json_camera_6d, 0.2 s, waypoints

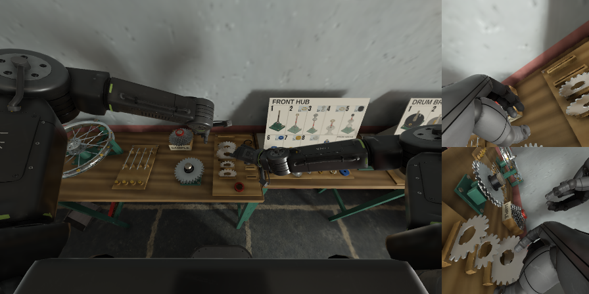R 75 52 627, -9 22 97, -90 -43 1, 36, tips 12 6 105, 13 73 105, 6 37 63, -9 33 55, -18 33 50. L -63 -34 584, -1 69 72, 22 71 -67, 19, tips 12 -24 104, 20 -55 105, 5 -55 105, -8 -34 55, -18 -33 50. Base. Head 0 52. Camera 1475, 0 -61 -79
{"right": {"position": [0.075, 0.052, 0.627], "rotation": [-0.423, 0.875, -0.237, -0.902, -0.432, 0.012], "gripper": 0.036, "thumb": [0.012, 0.006, 0.105], "index": [0.013, 0.073, 0.105], "middle": [0.006, 0.037, 0.063], "ring": [-0.009, 0.033, 0.055], "little": [-0.018, 0.033, 0.050]}, "left": {"position": [-0.063, -0.034, 0.584], "rotation": [0.976, -0.150, 0.156, 0.216, 0.708, -0.673], "gripper": 0.019, "thumb": [0.012, -0.024, 0.104], "index": [0.020, -0.055, 0.105], "middle": [0.005, -0.055, 0.105], "ring": [-0.008, -0.034, 0.055], "little": [-0.018, -0.033, 0.050]}, "base": [0.000, 0.000, 0.000], "head": [0.002, 0.906]}

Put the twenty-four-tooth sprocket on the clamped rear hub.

{"right": {"position": [0.109, 0.046, 0.649], "rotation": [-0.219, 0.972, -0.081, -0.975, -0.220, -0.008], "gripper": 0.037, "thumb": [0.013, 0.005, 0.105], "index": [0.013, 0.073, 0.105], "middle": [0.006, 0.037, 0.063], "ring": [-0.009, 0.033, 0.055], "little": [-0.018, 0.033, 0.050]}, "left": {"position": [0.003, -0.027, 0.604], "rotation": [0.987, 0.020, 0.157, 0.085, 0.769, -0.634], "gripper": 0.019, "thumb": [0.013, -0.023, 0.104], "index": [0.020, -0.055, 0.106], "middle": [0.005, -0.055, 0.105], "ring": [-0.008, -0.034, 0.054], "little": [-0.017, -0.033, 0.050]}, "base": [0.000, 0.000, 0.000], "head": [0.002, 0.906]}
